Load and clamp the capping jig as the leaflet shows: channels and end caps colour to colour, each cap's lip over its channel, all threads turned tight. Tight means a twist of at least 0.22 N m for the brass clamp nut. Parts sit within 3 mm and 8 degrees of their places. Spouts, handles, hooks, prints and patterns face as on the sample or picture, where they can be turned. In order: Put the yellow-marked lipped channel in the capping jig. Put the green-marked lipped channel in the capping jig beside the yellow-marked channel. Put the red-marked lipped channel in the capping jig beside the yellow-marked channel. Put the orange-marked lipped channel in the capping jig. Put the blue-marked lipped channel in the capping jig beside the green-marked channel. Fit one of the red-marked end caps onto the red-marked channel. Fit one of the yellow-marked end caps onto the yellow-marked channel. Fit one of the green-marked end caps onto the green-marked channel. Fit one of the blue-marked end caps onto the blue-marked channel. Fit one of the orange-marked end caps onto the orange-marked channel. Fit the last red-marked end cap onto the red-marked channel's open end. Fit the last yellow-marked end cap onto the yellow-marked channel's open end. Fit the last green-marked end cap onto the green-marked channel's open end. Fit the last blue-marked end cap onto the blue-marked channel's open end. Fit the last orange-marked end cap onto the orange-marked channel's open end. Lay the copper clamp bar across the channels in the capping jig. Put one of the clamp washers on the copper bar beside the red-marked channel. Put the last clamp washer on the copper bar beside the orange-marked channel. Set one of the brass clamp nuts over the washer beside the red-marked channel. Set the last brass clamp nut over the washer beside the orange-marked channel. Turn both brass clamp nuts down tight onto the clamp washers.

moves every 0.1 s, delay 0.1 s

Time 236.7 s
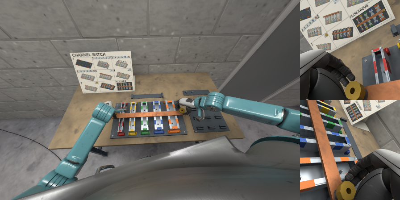C556 R549639326501600499428501569040t515519625i521574625m504573625e623565272 L443639321501600500558499419040t516481625i521425626m504426625e424607237 E485555

R501499500500465501500 L500500500500471501500
R501500500500463500500 L500499500500482501500
R499500499500459501500 L500500500500493500500
R499499499500455501500
R499499500500449501500
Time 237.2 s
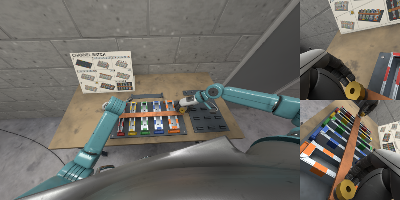C556 R550639326501600500400501509039t515520625i521574625m504573626e620564280 L442638321500600500586500449039t516480625i521426626m504426625e435607242 E485555

R500500500500444500500
R500500500500441500500e464515535
R500500500500440500500 L500500500
R501500500500440499500e463503534
R501500500500440499500
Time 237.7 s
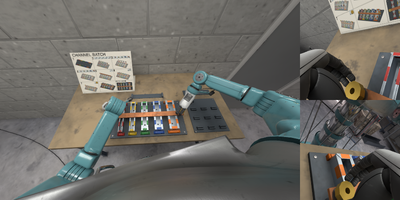C556 R550638326499600500438499422039t515520625i521574625m504573626e604573294 L443639321500600500586500449039t516480625i521426626m504426625e435607242 E485555

R502500501501441499500
R501501501501442499500e474490523
R500500501501444499500e479478525
R500500502501452499500e485476521
R501500500500473499500
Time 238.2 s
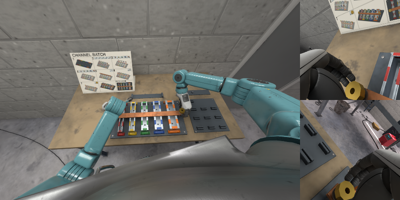C556 R550639326499600500537500407039t515520625i521574625m504573626e589569308 L443639321500600500586500449039t516480625i521426626m504426625e435607242 E485555

R501501500500491500500
R501501500500499500500
hold
Rt500503500i500498500m500498500 Lt499498500i500502500m500501500
Rt500507500i500495500m500494500 Lt499494500i500506500m500505500
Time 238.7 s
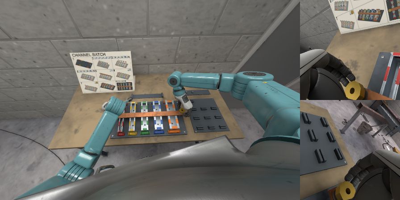C556 R550639326500600500558500419039t515520625i521574625m504573626e587565310 L443638321500600500586500449039t516480625i521426626m504426625e435607242 E485555

Ri500495500
R500500500500501500500t500501500i500495500m500494500 L500500500500501500500t500497500i500506500m500505500
Rt500500499i500494500m500494500 Lt500500499i500506500m500505500
R500500499500502500500i500494500m500499499 L500500500500502500500i500501500m500505500
R500500500500505500500t500506499i500499500m500499499 L500500500500505500500m500505500
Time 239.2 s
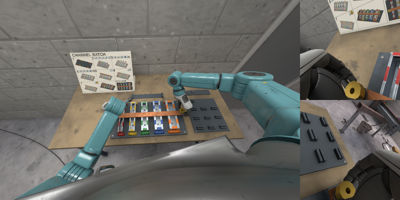C556 R550639326500600500558500418031t515521625i521568626m504567626e587565310 L443638321500600500585500448030t515478625i521433626m504432625e435607242 E485555

R500500500500521500500t501517497i500494498m500496498 L500500500500520500500t501496500i500504499m500501500e477500492
R499500500500541500500t502524494i500490496m500493498 L501500500500540500500t501486497i500511497m500503498
R499500499500554500500t502521494i499489496 L501501500500554500500t502479495i500516495m501505497
R499500499500557500500t502520495i499488497m500492498e527498484 L501500500500558500500t501478494i500516495m501506497
R499500499500558501500m500492497 L501500500500558499500t502476494i499517495m501506498
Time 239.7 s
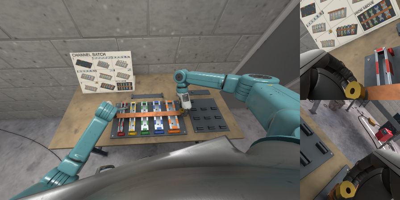C556 R550639326500600500510500401027t515525624i522566625m504567625e592566307 L443639321500600500550500413027t515477624i521434625m504435625e421606236 E485555

R499500499500558500500 L501500500499557499500t502474492i499519494m500507497
R499500500500558500500 L501500499499557499500t503474492
R499500500500557500500e536487471 L500500499500557499500
R499500501500557500500 L500500499500557499500
R499500501500556500500t502522494i499488496 L500500499499555499500
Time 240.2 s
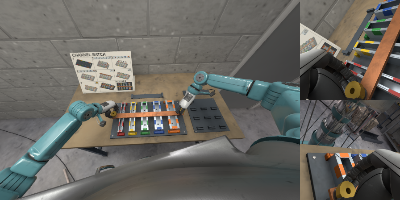C556 R550639326501600500419500441027t515524625i521566626m504566625e610563295 L443639320499600500451499413026t514476624i522434626m504435625e395592237 E485555

R499500501501550501500t503525492i499486495m500491497 L500500500499549499500
R500500501501541501500t503528491i499484494 L500500500500541499500
R500500501501534500500 L500500500500535500500
R500500502500532500500t503524493i499486495m501491497 L500500500500532500500
R500500502500531500500t503525492i499485495m501490497 L500500500500531500500
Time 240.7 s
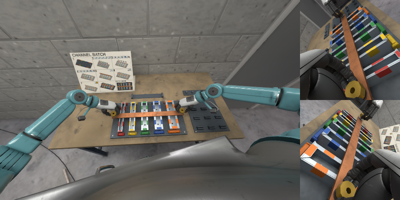C556 R550639326500600500402500519026t515525624i521566625m503566625e621556284 L443639320500600500403500476026t515476624i522434626m504435625e394584252 E485555

R500500501500531500500t502523493i499486496m501491497e505502489 L499500500500530500500
R500500501500530500500t502521494i499487496m501492497e504509486 L499500500500530501500
R500500501500532500500t501519495i499489497e502516485 L500500500500531501500
R500501501500538500500e499525483 L499500500500538501500
R500501501500545500500t502521494i499487496 L499500500500544500500
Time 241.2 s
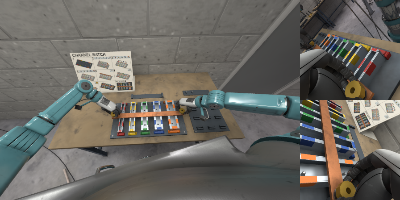C556 R549639326500600499426501568027t515525624i521566625m504566625e623558277 L443639320500600500405500531026t515476624i522434626m504435625e402580264 E485555

R501500502501552500500t503524493i499486496m500491497 L499500500500550500500
R501500502501556500500t503527491i499484494m500490496 L499500500500554501500
R502500502501558500500 L499500500500557501500
R502500502500558500500 L499500501500557500500
R502499501500550499500i499485495 L499500501500549500500e520488511
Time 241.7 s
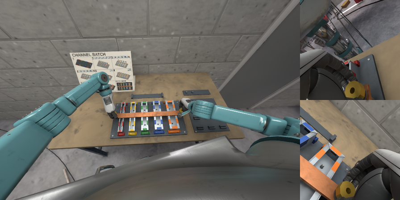C556 R549639326499600500509500600026t515525624i521565625m504566625e614580271 L443639320500600500465500594026t514476624i522434626m504435625e422571280 E485555

R501499500500538499500 L499500501500538500500
R501499500500523499500t502523493i499488496m500492497e477516504 L500500501500523500500
R501499500500510499500t502520495i499489497m500493498 Lt505475493i498520493
L500500500
Rt502523493i499487496m501492497
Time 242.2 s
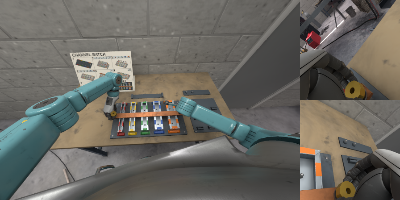C556 R550639327499600500563500578027t515524625i521566625m504566625e598595271 L442639320500600499522501597026t514475624i522434626m504435625e428568283 E485555

Rt502526492i499485495m501491497
Rt501518496i499490497m500494498 Lt503483496i499513496m501505499
R501500500500498500500t500504499i500498499m500499499 Lt501496499i500503499m500501499
R501500500500496500500t500499500i500501500m500501500 L500500500501496499500t500501500i500499500m500499500
R501500499499492500500t500499500i500502500m500502500 L500500500501492500500t500501500i500499500m500499500
R500500500499483499500t500499500i500502500m500502500 L500500500500484500500t500502500i500498500m500498500
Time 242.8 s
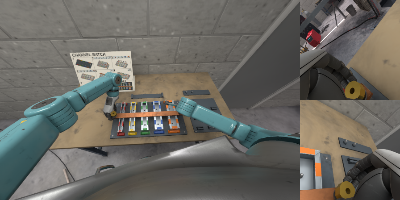C556 R550639327499600500561500579030t516522625i521567625m504567625e598595271 L442639320500600500519500598029t513477624i521432626m504433625e427568283 E485555

R500500500500464499500t499498500i500503500m500503500 L501500500500466500500t501502500i500498500m500498500
R500501499500449500500t499496499i500505500m500506500e548452501 L501500500500451500500t501505500i500492500m500494500
R500501498499441500500i500505500 L501500499500444500500t501504500i500494499
R499500498499440501500t499499499 L501500500500444500500t501501500i500496499e458511478
R499500497499443501500t499501500 L500500500500446499500
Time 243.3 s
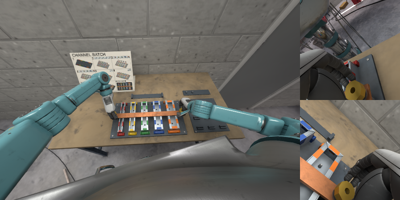C556 R550639327501600500490500600040t516518624i521572625m504573625e615578272 L443639320499600500448500586040t514482624i521426626m504427625e419571280 E485555

R499500497499447501500 L500500500500449499500i500501500
R500499498500455501500 L500500500500457499500
R501499500500463502500t500501500 L501500500500465500500
R501499500500467501500 L501500500500469500500
R501499500500469500500 L500500500501470500500
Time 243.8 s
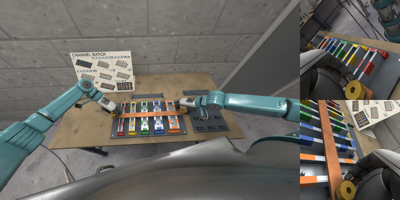C556 R550639326500600500421500561039t515519624i521573625m504574625e623559277 L443639320499600499403500524039t515481624i521426625m504427625e401578265 E485555

R500500500500469500500 L500500499501469499500e480504475
R500500500499468501500 L500500499500469499500
R499499499499467501500 L500501500500469500500
R499500499500464501500 L501501500500466500500
R499500499500457500500 L501500500500459500500e490510473
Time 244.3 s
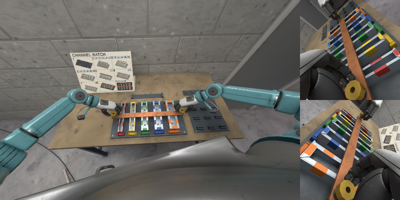C556 R550639326500600500400500508039t515520624i521573625m504574625e620559282 L443639320499600500405499468039t515481624i521426625m504427625e392580252 E485555

R500500499500451500500e477516525 L500500500500453500500
R500499500500447500500 L500500500500449500500
R501499501500446500500 L500500501500448500500
R501500500500444500500 L500500502501446500500e527532482
R501501500500442499500e463506530 L499500502501443500500
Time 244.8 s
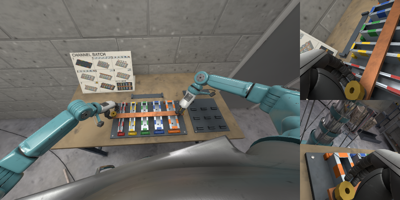C556 R550638326499600500432499427039t515520624i521573625m504574625e608567294 L443639320500600499462499407039t515481624i521426625m504427625e391587240 E485555

R501501501501441499500 L499500501501441500500
R501500501501441499500 L499500501500441501500
R501500501500441499500e472498519 L499501500500442501500
R501501501500442499500e477490518 L500501499499443501500e556513520
R501501501501451499500e484485516 L500501499499452501500
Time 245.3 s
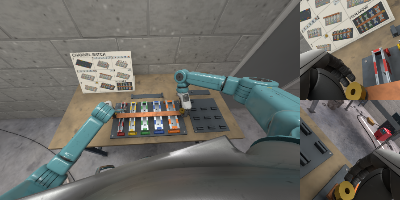C556 R550639326500600499530500405039t515520624i521573625m504574625e591568307 L442639321501600501560500420039t515481624i521426625m504427625e415603239 E485555

R500500501501464500500e490485512 L501500499499464501500
R500500500500480500500 L501501499499480501500
hold
R500500500500499500500
L500500500500500500500
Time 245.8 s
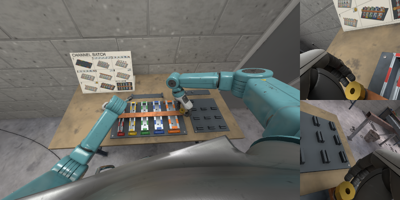C556 R550639326500600500569500427039t515520624i521573625m504574625e586563312 L443639321500600500588500453039t515481624i521426625m504427625e430605246 E485555

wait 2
Rt500505500i500496500m500495500 Lt500495500i500505500m500505500
L500500500500501500500
R500500500500501500500i500496500m500495500 Lt500495500
Rt500499500i500496500m500495500 L500500500500501500500t500501500i500505500m500505500
R500500500500503500500i500496500m500495500 L500500500500503500500t500501500i500505500m500505500
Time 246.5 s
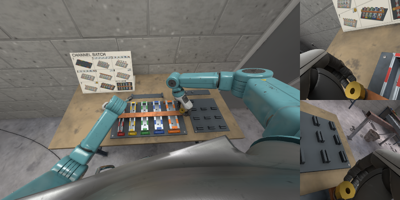C556 R550639326500600500568500426031t515523624i521569625m504569625e586563312 L443639321500600500588500453031t515478625i521431625m504431625e430605246 E485555

R500500500500508500500i500496500m500498500 L500500500500508500500i501500500
R500501500500527500500t501506499i499498499m500498499 L500501500500526500500t501494499i500503499m501501499
R499501499500546500500t502516497i499492498m500495498 L501501500499545500500t501483496i500508497m501503498
R498500499500556500500t502525493i499487495m500492496 L500500500499555500500t502474493i499515495m501506497e445489481
R498500499500557500500t502525492i499485495m500491496 L500500500500557499500t501473492i499516495m500508497
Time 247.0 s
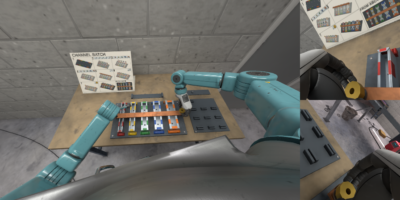C556 R550639326500600500527500404028t516524624i521567625m504567625e589564310 L443639321500600499558500419027t516476624i521434625m504434625e420604241 E485555

R499500499500557500500t501525492i499484495m500490496e530497482 L500500500500557499500
R498500500500558500500 L499500500500558499500t500475492
R498500500500558501500 L499500500500558499500
R498500500500557501500m501491497 L499500499500557499500
R498500501500554500500e533486472 L499500500500554499500e476465523
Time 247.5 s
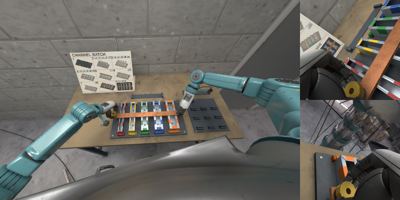C556 R550639326500600500431500428026t516525624i521566625m503566625e605563300 L443639320499600499460499408026t516475624i521435625m504434625e394592238 E485555

R499500501500552500500 L498500501500551499500
R499500501501548500500 L498500501500547499500
R500500502501544500500 L499499501500544499500
R500501502500542500500 L499499501500541500500
R500501502500538500500 L499499502500537500500
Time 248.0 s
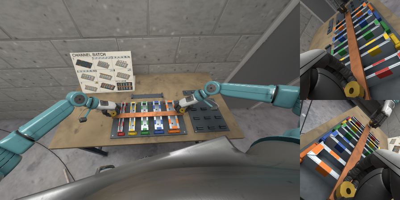C556 R550639326501600500400501507027t516525624i521566625m504567625e619556287 L443639320500600500405500470026t516475624i521434625m504434625e390580250 E485555

R501500502500532500500t500524492 L500499502500532500500
R500500501500529501500 L500499502500530500500
R500501501500529500500e505507487 L500499501500529500500
R500501501500532500500 L500499501500531501500t499476492m501509497
R501501502500535500500e501520484 L500499501500534501500
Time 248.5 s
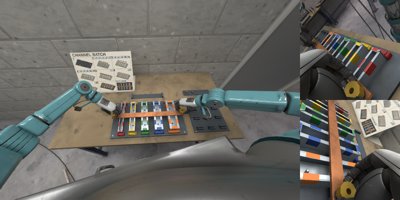C556 R549639326500600499419500559026t515525624i521566625m504567625e623555281 L443639320501600500403501526026t516475624i521434625m504434625e398578263 E485555

R501500502500537500500 L500499501499536500500e528486530
R501500502500543499500 L500500501499542500500
R502500502501552499500 L500500501500551501500
R502500502501557500500 L501499501500556501500
R503500502501558500500 L501499501500557501500
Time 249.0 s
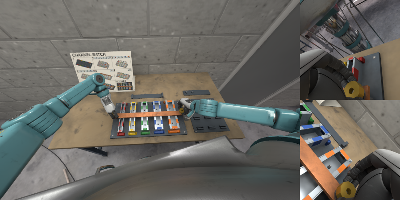C556 R549639326500600500485500599027t514525624i521566625m504567625e620569275 L442639320501600500448500585026t515475624i521434625m504434625e414571277 E485555

R503500501500550499500 L501499501500550501500
R502500500500539499500 L501499501500539500500e517492508
R502500499500523499500 L501499500500524500500
R502500499500509499500 L501499500500510501500
R502500499499502499500
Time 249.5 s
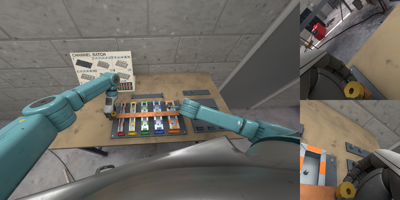C556 R550639327499600501551500586027t515525624i521566625m504567625e604590273 L442639320501600500513500599026t515475624i521434625m504434625e426567283 E485555

hold
hold
R501500499500498500500t500517496i500491497m500494498 L501499500500499500500t500484496i499510497m500506498
R502500499500496500500t500504499i500498499m500498499 L501499500500498500500t500496499i500502499m500501499
R502500499500493500500t500499500i500501500m500501500 L502499500500494500500t500501500i500499500m500499500
R501500499499486499500t500499500i500501500m500502500 L502499500500487500500t500501500i500499500m500499500
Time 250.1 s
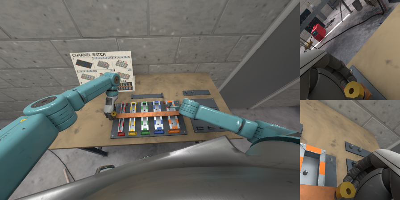C556 R550639327499600500550500586028t515524624i522566625m504567625e604590273 L442639320500600500512500599027t515476624i521434625m504433625e427567283 E485555

R500500499499469499500t499499500i500502500m500502500 L502500499500469500500t500502500i500498500m500498500
R500500499500452500500t499498500i500502500m500503500 L501500499500452500500t500502500i500498500m500498500
R500501499500444500500t499497500i500505500m500505500 L500500500500443500500t500504500i500496500m500495500
R500500498499442500500t498498500m500505500 L500500500500442500500i499495500e452513475
R499500498499445501500t499499500i500504500 L499500500500445500500t500502500
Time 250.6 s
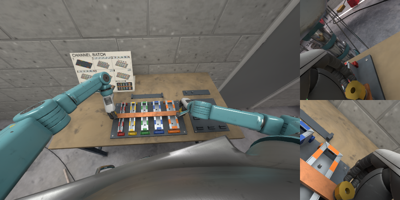C556 R549639327501600500493500600035t515520624i521569625m504570625e617575273 L443639320500600500452500588034t515479624i522430625m504430625e418570280 E485555

R500500498499450501500 L499500500500450500500
R500499498499456501500t500501500e505470514 L500500500500456500500t500499500m500499500
R501499499500464501500e501475516 L501500500501463499500
R502499500500469501500 L500500500501468499500
R501499500500471501500 L500500500500470500500
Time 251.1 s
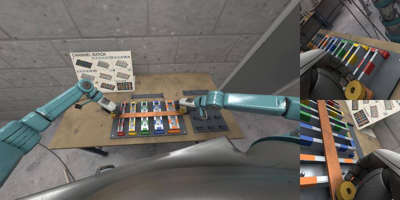C556 R549639326501600500421501562039t515520624i521573625m504574625e623557279 L443639320500600500402500522039t515480624i521426625m504426625e398576264 E485555

R501499500500471501500 L500500500500470500500
R500500500500469500500e493501512 L500500500500469500500e482501478
R500500500500468500500 L500501500500467500500
R499499500500466501500 L500501500500466499500
R499499499500462501500 L500500500500461499500e492509475
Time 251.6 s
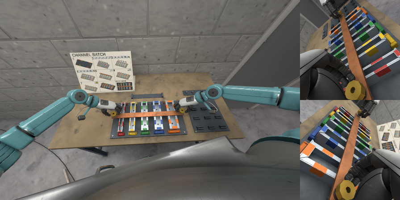C556 R550639326501600500401501513039t515520624i521573625m504574625e620555285 L443639320499600500406499466039t515480624i521426625m504426625e389578252 E485555

R500499499500457500500 L500500500500456500500
R500500500500454500500 L501500500500452500500
R500500501500452500500 L500500501500450500500
R501501500500449500500e469510528 L500500502501448500500
R502501500500446499500 L499500502501444501500
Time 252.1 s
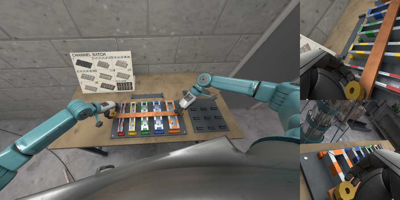C556 R550639326499600500420499440039t515520624i521573625m504574625e610563295 L443639320500600499457499410039t515480624i521426625m504426625e389585241 E485555

R501500501500444499500 L499500501500441501500
R501500500500443499500e466500525 L499500501500440500500
R501500501501443499500 L499500500500440501500
R501500501501443499500 L499501499500440501500
R501501501500446499500 L500500499499447501500
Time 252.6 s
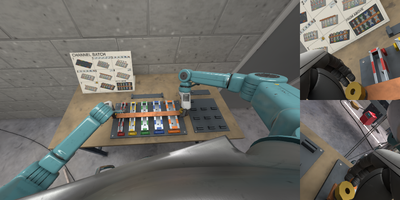C556 R550639326499600500506500400039t515520624i521573625m504574625e593564308 L443639321501600500556500417039t515481624i521426625m504426625e412601242 E485555

R501501501500457500500e486496509 L501500499499469501500
R500500500500470500500 L501500499499489501500
R499500500500485500500
R499500500500495500500
hold
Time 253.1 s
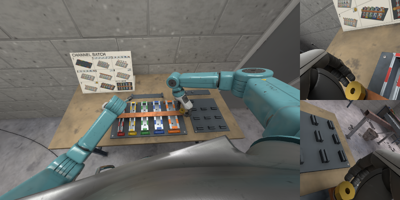C556 R550639326500600499567500426039t515520624i521573625m504574625e586563312 L443639321500600500588500453039t515480624i521426625m504426625e427604247 E485555

hold
Rt500501500m500499500 Lt500499500m500501500
Rt500505500i500496500m500495500 L500501500t500495500i500504500m500505500
R500500500500501500500
R501500500500502500500t500505500m500495500 L500500500500501500500i500504500m500505500
R501500499500503500500t500499500i500497501m500495500 L500500500500503500500t500501500i500504500m500505500
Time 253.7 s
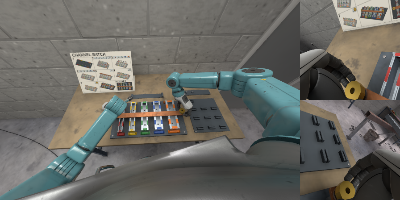C556 R550639326500600500567500426033t515523624i521571625m504570625e586563312 L443639321500600500588500453033t515478624i521429625m504430625e427603247 E485555

R500501499500508500500i500497501m500495500 L499500500500508500500i500504500m500505500
R500501499500526500500i500496500m500495500 L500500501500526500500i500504500m500501500e472496490
R500500500500545500500i500494500m501500500 L501500501500545500500i500502500m500499500
R500500500500555500500t501505499i499496499m500498499 L501500500500555500500t501489498i500505499m500503499
R499500500500557500500t502515497i499491498m500495498 L501501499500557500500t501480495i500510497m500507497e445479484
